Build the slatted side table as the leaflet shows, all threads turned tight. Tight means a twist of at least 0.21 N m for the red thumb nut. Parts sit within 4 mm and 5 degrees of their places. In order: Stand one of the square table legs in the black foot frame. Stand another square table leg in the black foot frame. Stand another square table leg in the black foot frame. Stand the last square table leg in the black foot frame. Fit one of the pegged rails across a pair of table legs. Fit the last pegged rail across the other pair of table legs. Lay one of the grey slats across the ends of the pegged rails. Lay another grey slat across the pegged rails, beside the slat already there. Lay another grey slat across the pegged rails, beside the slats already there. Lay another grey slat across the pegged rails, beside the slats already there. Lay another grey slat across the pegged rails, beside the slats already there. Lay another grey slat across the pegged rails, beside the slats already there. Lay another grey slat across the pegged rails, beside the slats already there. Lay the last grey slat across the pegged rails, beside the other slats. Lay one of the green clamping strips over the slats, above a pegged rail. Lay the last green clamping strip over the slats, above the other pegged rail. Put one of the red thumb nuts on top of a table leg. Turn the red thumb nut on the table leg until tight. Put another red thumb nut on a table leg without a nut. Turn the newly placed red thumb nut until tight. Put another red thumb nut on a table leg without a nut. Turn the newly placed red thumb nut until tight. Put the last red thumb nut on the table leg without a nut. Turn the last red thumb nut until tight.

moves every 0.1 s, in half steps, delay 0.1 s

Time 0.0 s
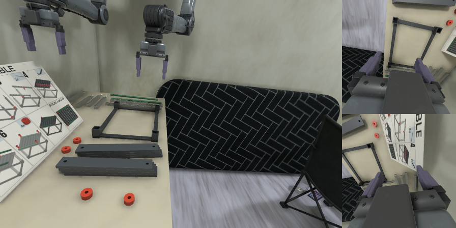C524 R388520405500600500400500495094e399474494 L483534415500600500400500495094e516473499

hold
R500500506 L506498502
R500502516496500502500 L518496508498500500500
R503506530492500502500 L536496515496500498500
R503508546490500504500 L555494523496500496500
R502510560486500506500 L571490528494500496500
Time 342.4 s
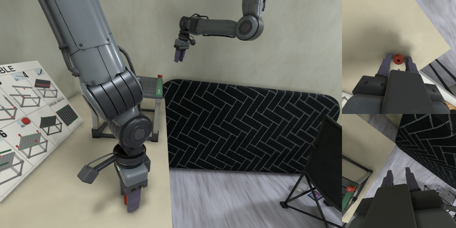C524 R515523519492598520567490574036e584474444 L484595321500600500554500416042e451456317

hold
hold
hold
hold
hold
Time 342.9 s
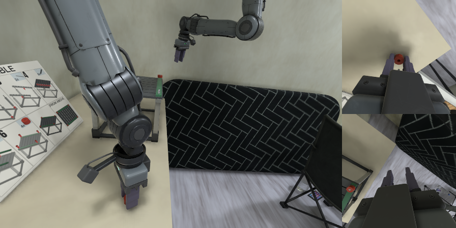C524 R515523519492598520567490574036e584474444 L483595321500600500554500416027e451456317

hold
L501500499500500500492
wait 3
L499496501
L500488503500498500500
L499476510500490500500
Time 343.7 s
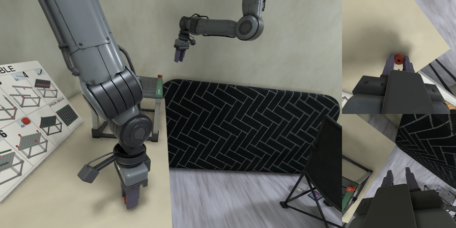C524 R515523519492598520567490574036e584474444 L484594321500600500554500416027e451456316

L500466520500480500500
L504454534500464500500e476472482
L507442548500448500500e476468479
L504434562500436500500e480466475
L506432569500428500500e485470475
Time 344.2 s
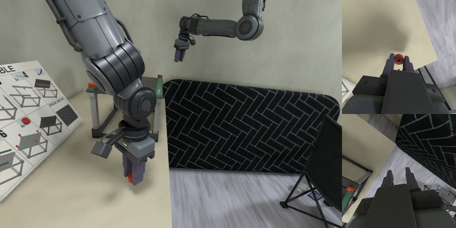C524 R515523519492598520567490574036e584474444 L484582330500600500579500439027e445449312

L507432573500422500500e491474478
L507430576500420500500e495478482
L506430575500422500500
L506432575500422500500
L507432573500422500500
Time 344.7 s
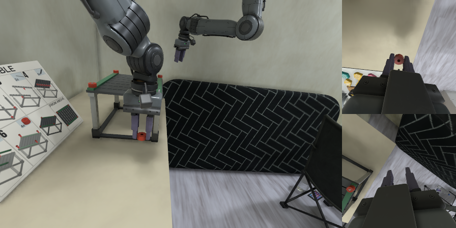C524 R515523519492598520567490574036e584474444 L486562351500600499600500508027e443442306

L507430573500422500500
L506430575500422500500
L506432575500422500500
L509438575500422500500
L509446575500422500500
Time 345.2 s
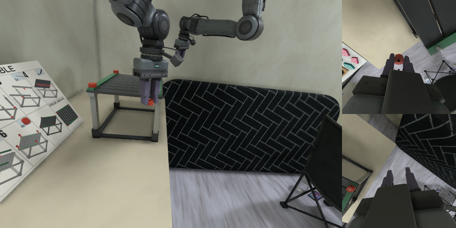C524 R515523519492598520567490574036e584474444 L487543371500600500568500574027e448443303

L506458575500422500500
L501472568500426500500
L501486557500436503500
L500496547500450503500
L496502533501468501500
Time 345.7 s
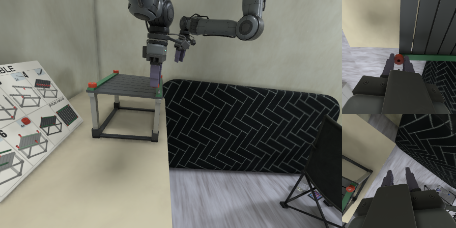C524 R515523519492598520567490574036e584474444 L490535389500600500507500600027e474454303

L502504518501484499500
L499502507500494500500
hold
hold
hold
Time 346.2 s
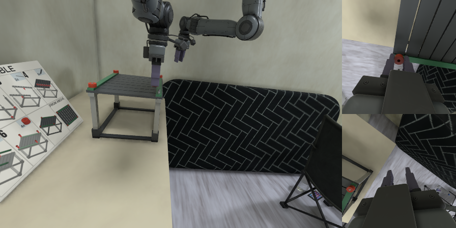C524 R515523519492598520567490574036e584474444 L489535393500600500495500600027e477457306

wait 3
L503500500
L506502500
L507504501
L508504500
L511502500
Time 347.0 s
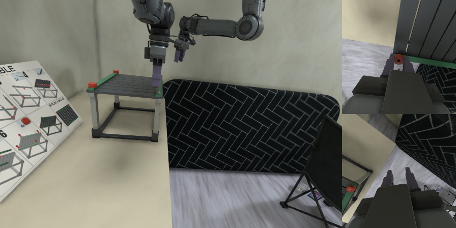C524 R515523519492598520567490574036e584474444 L490536393500600500495500600027e475457307

L510502501
L509504503
L510504501
L508504500
L503508500
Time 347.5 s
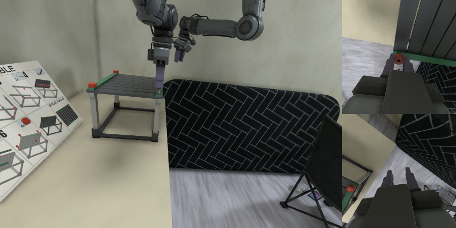C524 R515523519492598520567490574036e584474444 L493537393500600500495500600027e472458308

L500510500
L500510500
L500510500
L500510500
L500508500
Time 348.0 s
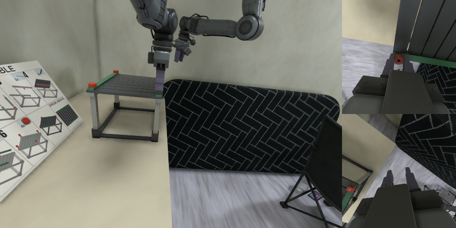C524 R515523519492598520567490574036e584474444 L493539393500600500495500600027e470458309

L500508500
L500508500
hold
hold
L501502499500518500500e483502506
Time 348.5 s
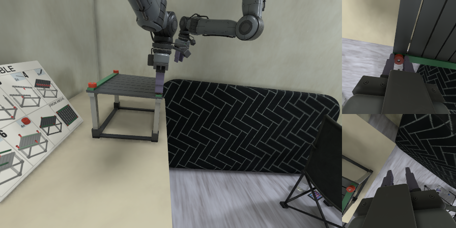C524 R515523519492598520567490574036e584474444 L493541393500600500495500600027e470459310

L501502499500540500500
L500502500500568500500
L501502501500594500500
L501502501500606500500
L501502501500610500500e462508533
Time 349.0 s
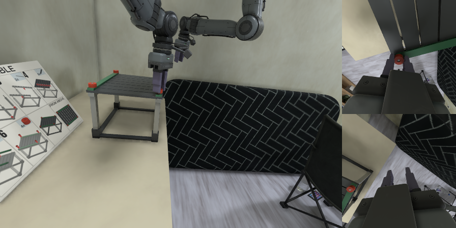C524 R515523519492598520567490574036e584474444 L493541393500600500552500586027e464459313

L500502500499612499500
L500502500500612500500e454504542
L500502500500612500500
L500502500499610499500e444500552
L500502500500610500500
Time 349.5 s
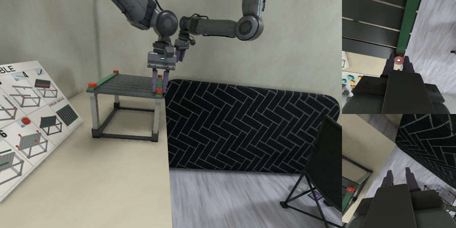C524 R515523519492598520567490574036e584474444 L493541393500600500600500498027e453461323

L500502500500612500500
L500502500499612499500
L500502500500612500500
L500502500500610500500
L500502500500610500500
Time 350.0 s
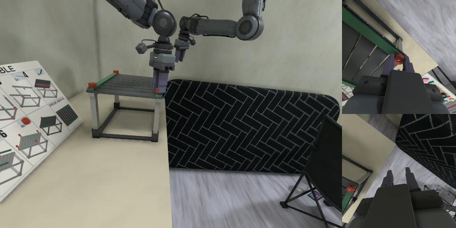C524 R515523519492598520567490574036e584474444 L493541393500600500547500412027e438459338

L501502501500612500500
L501502501500610500500e463482564
L501502501500610500500
L501502501500610500500
L501502501500610500500
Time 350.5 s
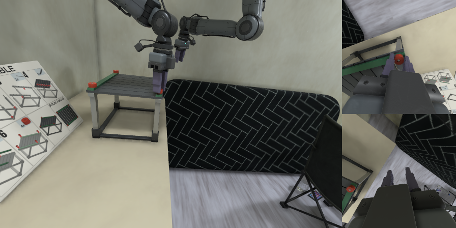C524 R515523519492598520567490574036e584474444 L493541393500600500447500415027e428454354

L501502501500610500500
L501502501500610500500
L501502501500610500500e483468575
L501502501500612500500e490474565
L500502500500610500500e495484537
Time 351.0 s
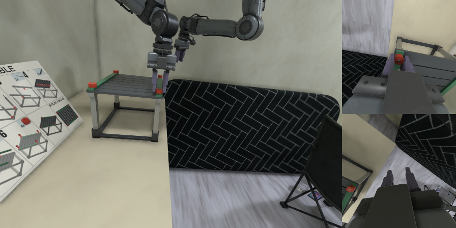C524 R515523519492598520567490574036e584474444 L493541393500600500400500504027e422447372

L500502500500610500500e498492517
L501502501500610500500e499500501
L501502501500610500500e501502499
L501502501500610500500e500502497
L501502501500608500500e500500503
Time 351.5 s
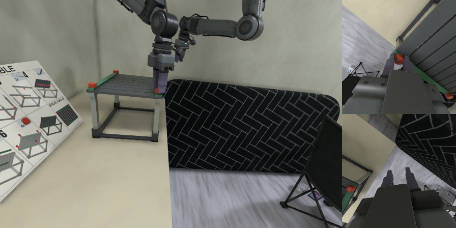C524 R515523519492598520567490574036e584474444 L493541393500600500454500589027e422445377

L501502501500602500500
L501502501500580500500
L501502501500552500512e501488528
L500502500500526500500
hold
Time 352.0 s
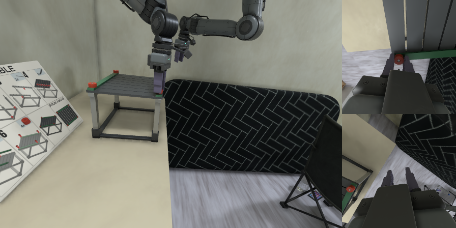C524 R515523519492598520567490574036e584474444 L493541393500600500525500597027e422442384

hold
hold
hold
L501500501500496500500
L501500501500482500500
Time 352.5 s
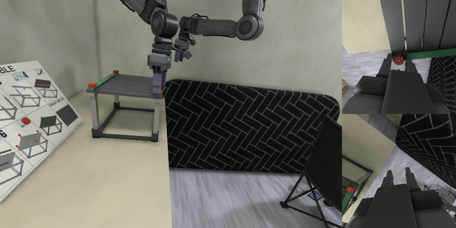C524 R515523519492598520567490574036e584474444 L493542393500600500526500597039e422442384

L501500501500460500500
L501500499500432500500
L500500500500408500500
L500500500500396500500
L500500500500392500500
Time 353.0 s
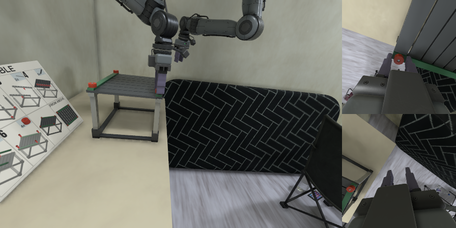C524 R515523519492598520567490574036e584474444 L493541393500600500467500594039e422446375

L501500499501390501500
L500500500501390501500
L500500500500390500500
L500500500500390500500
L501500501501390501500
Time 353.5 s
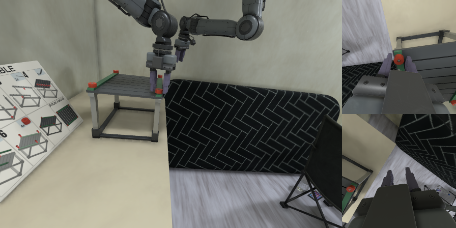C524 R515523519492598520567490574036e584474444 L493541393500600500402500519039e427453356

L501500501501390501500
L500500500500390500500
L500500500500392500500
L500500500501392501500
L500500500501390501500
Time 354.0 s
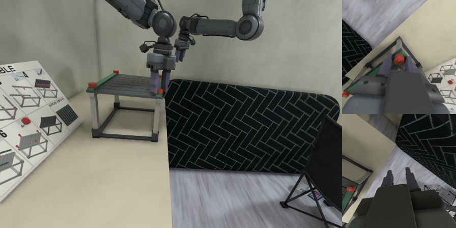C524 R515523519492598520567490574036e584474444 L493542393500600500435500424039e437458340

L500498500500390500500
L501498501500392500500
L501500501500392500500
L500500500501392501500
L499500501501390501500
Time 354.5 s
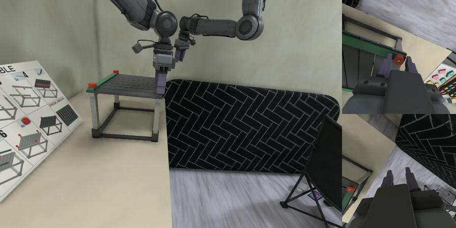C524 R515523519492598520567490574036e584474444 L494542393500600499534499406039e451461325

L499500501500390500500
L501498501500390500500
L501498501501392501500
L499498501501392501500
L497500500500392500500
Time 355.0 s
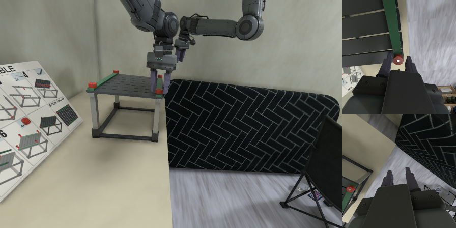C524 R515523519492598520567490574036e584474444 L494541393500600499599500483039e464460314

L501500501500392500500
L501500501501392501500
L499500501501392501500
L497500500501392501500
L500500500500394500500
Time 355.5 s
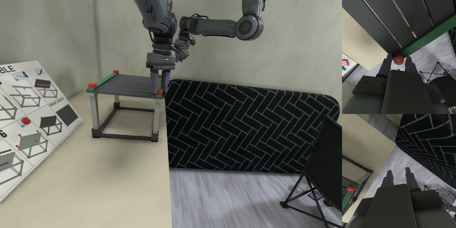C524 R515523519492598520567490574036e584474444 L493542393501600500564500577039e474459309

L500500500500400500500
L500500500499422501500e511504503
L499500499499448501500
L496500502501474501500
L501500501500492500483
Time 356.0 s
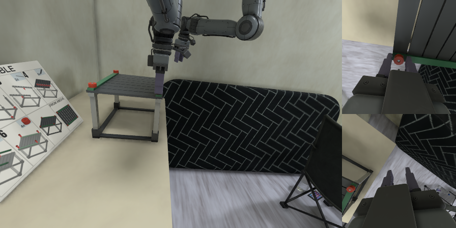C524 R515523519492598520567490574036e584474444 L493541393500600500496500600039e480459309

L500500500500500500500
hold
hold
hold
hold
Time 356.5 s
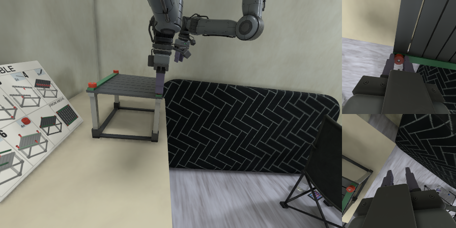C524 R515523519492598520567490574036e584474444 L493541393500600500495500600027e481459308

hold
L500500500500500500493
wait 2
L500500500500520500500
L500500500500542500500
L500500500500568500500
L500500500500592500500
L499500501500606500500
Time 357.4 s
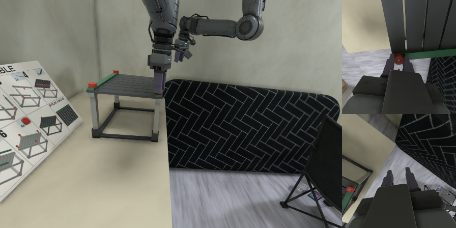C524 R515523519492598520567490574036e584474444 L493541393500600500534500594027e478459308

L500500503500608500500
L500500503500608500500
L501500501500610500500
L501500501500610500500
L501500501501610499500
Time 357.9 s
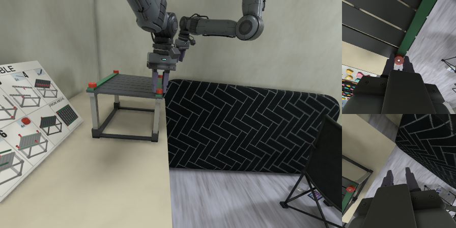C524 R515523519492598520567490574036e584474444 L493542393500600499598500518027e468459311

L501500501501610499500
L501500501500610500500e457508533
L501500501500608500504
L501500501500610500500
L501500501500610500500
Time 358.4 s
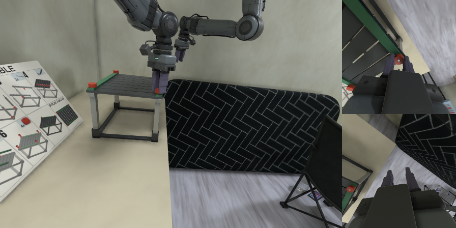C524 R515523519492598520567490574036e584474444 L493542393500600500564500423026e457460318

L501500501500608500500
L501500501500608500500
L501500501500610500500
L501500501500610500500
L501500501499608499500
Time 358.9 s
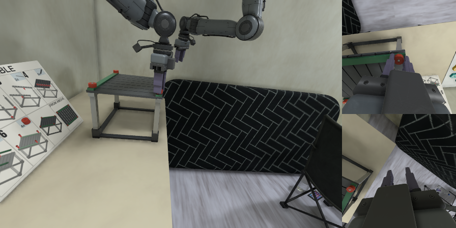C524 R515523519492598520567490574036e584474444 L493542393499600500465500406027e443460332

L501500501500608500500
L501500501500610500500
L500500500500610500500
L500500500500608500500
L500500500500610500500
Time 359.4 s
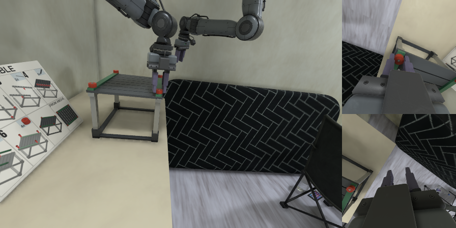C524 R515523519492598520567490574036e584474444 L493542393500600500401500484027e431456348

L500500500500610500500
L500500500500610500500
L500500500500608500500
L500500500500608500500
L500500500500610500500
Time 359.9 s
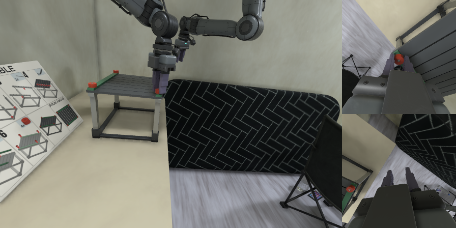C524 R515523519492598520567490574036e584474444 L493542393500600500437500577027e424450365

L500500500500608500500
L500500500500600500500
L499500501500578500500
L499500501500552500513
L499500501500526500500
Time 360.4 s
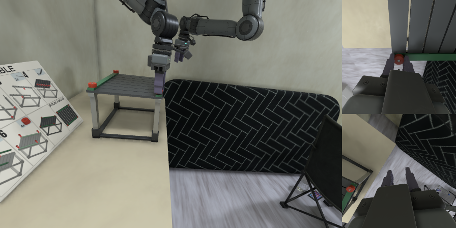C524 R515523519492598520567490574036e584474444 L493542393500600500520500598027e422442383

hold
hold
hold
hold
L501500499500498500500
L501500499500482500500
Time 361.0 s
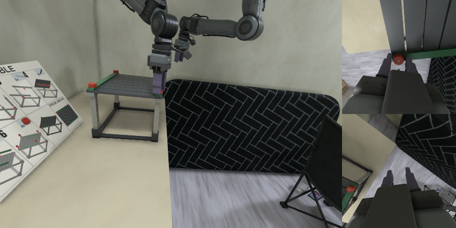C524 R515523519492598520567490574036e584474444 L493542393500600500526500597040e422441386

L501500501500460500500
L500500500500432500500
L500500500500408500500
L500500500500396500500
L500500500500392500500
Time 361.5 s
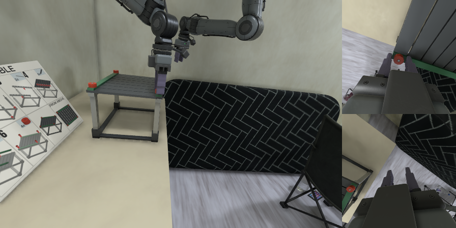C524 R515523519492598520567490574036e584474444 L493542393500600500467500595040e422445376

L500500500500390500500
L500500500500390500500
L500500500500390500500
L500500500501390501500e528524430
L500500500501392501500
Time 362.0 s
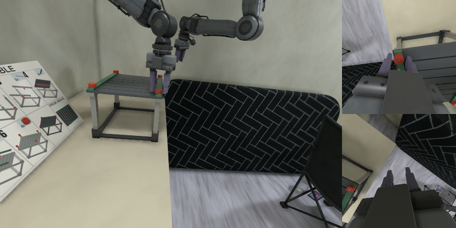C524 R515523519492598520567490574036e584474444 L493542393500600500402500518040e426452357

L501500499500392500500
L500500500500390500500
L501500501500390500500
L500500500500390500500
L501500501500390500500
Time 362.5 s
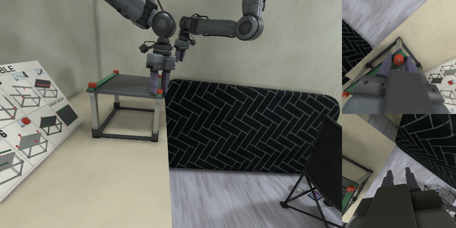C524 R515523519492598520567490574036e584474444 L493542393500600500435500424040e436458340

L500500500501392501500
L500500500501392501500
L500498500500390500500
L501498501500390500500
L501500501500392500500
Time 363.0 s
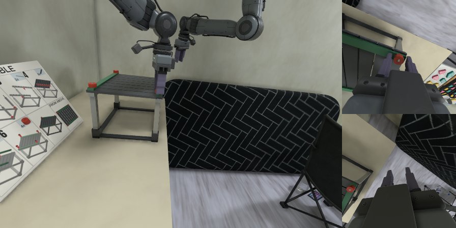C524 R515523519492598520567490574036e584474444 L493542393500600500534500406040e450460325

L499500501500392500500
L500500500500392500500
L500498500501392501500
L500498503501392501500
L499500501500390500500
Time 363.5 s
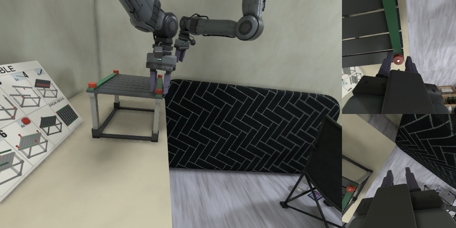C524 R515523519492598520567490574036e584474444 L493542393500600500598500483040e463460314

L500500500500390500500
L500500500499392501500
L499500501500392503500
L500500503501392501500
L500500500501394501500
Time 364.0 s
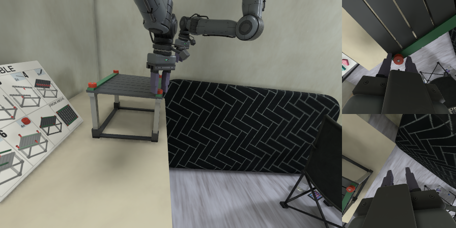C524 R515523519492598520567490574036e584474444 L493542393500600500564500577040e473459309

L500500500500400500500
L499500501500422500500
L500500500500448500500e508500500
L497500500501476501500
L496500499501494501482
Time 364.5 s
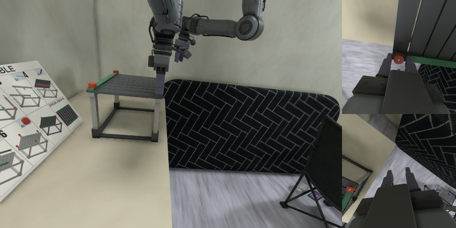C524 R515523519492598520567490574036e584474444 L494542393501600500496500600040e481459309

L500500500500500500500
hold
hold
hold
hold
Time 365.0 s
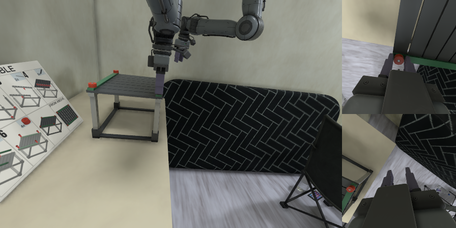C524 R515523519492598520567490574036e584474444 L493542393500600500495500600028e480459308

hold
hold
L500500500500500500492
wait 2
L500500500500518500500
L500500500500542500500
L500500500500572500500
L500500500500596500500
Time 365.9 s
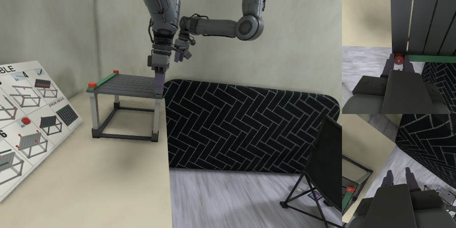C524 R515523519492598520567490574036e584474444 L493542393500600500517500599027e479459308

L500500500500606500500
L500500500500610500500
L501500501500612500500
L501500501500610500500
L501500501500610500500
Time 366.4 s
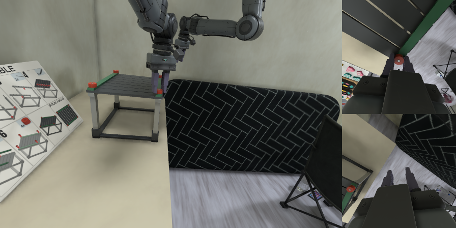C524 R515523519492598520567490574036e584474444 L493542393500600500593500536027e469459310

L501500501500612500500
L501500501500612500500
L501500501500610500500
L501500501500610500500
L501500501500610500500
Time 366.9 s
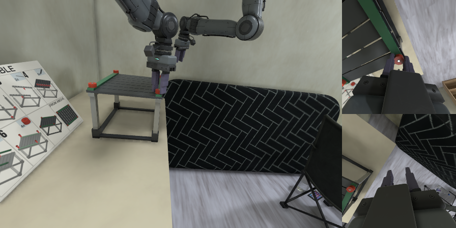C524 R515523519492598520567490574036e584474444 L493542393500600500576500435027e459460317

L501500501500610500500
L501500501500612500500
L501500501500612500500
L501500501500610500500
L501500501500610500500
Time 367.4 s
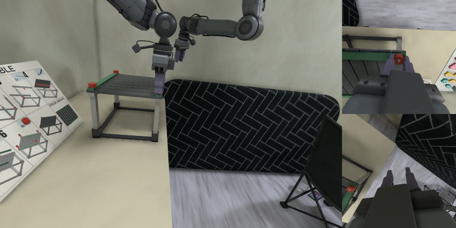C524 R515523519492598520567490574036e584474444 L493542393500600500480500402027e445460330

L501500501500610500500
L501500501500610500500
L500500500500610500500
L500500500500612500500
L500500500500612500500
